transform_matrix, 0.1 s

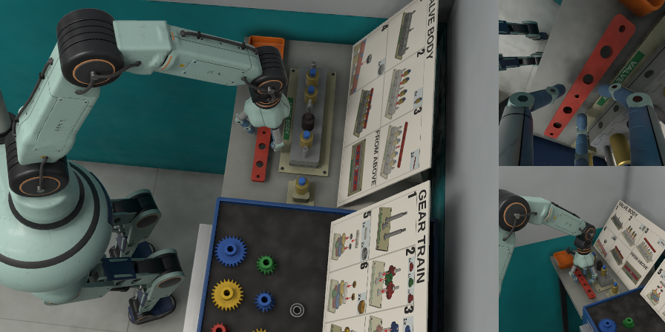R 443 -80 35, 0 0 -100, 86 -50 0, 57, tips 0 -37 146, 31 18 147, -31 18 146. Base. Camera 170 -748 1458, 13 39 -91, 92 -40 -4
matrix: 0.502 0.865 0.001 0.443 0.865 -0.502 -0.002 -0.080 -0.001 0.002 -1.000 0.035; gripper: 0.057; thumb: 0.000 -0.037 0.146; index: 0.031 0.018 0.147; middle: -0.031 0.018 0.146
base: 0.000 0.000 0.000

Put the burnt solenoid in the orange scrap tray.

matrix: 0.503 0.864 0.000 0.443 0.864 -0.503 -0.002 -0.080 -0.002 0.001 -1.000 0.069; index: 0.031 0.019 0.146; middle: -0.032 0.018 0.146
